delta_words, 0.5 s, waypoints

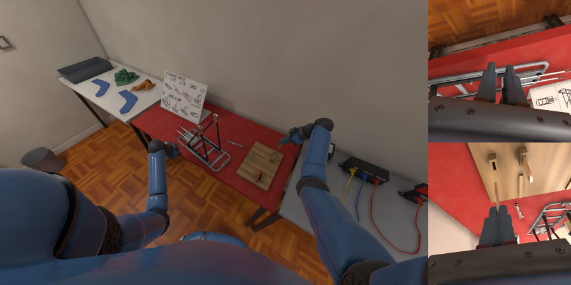R 401 652 522, -41 86 28, -57 0 -82, 3. L -223 739 505, 22 86 45, -57 -26 78, 15. Base. Camera 804, 0 78 62, 100 0 0

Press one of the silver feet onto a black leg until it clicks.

R up 17 tipaway 0 close 3 L up 17 away 1 tipaway 0 B500500500
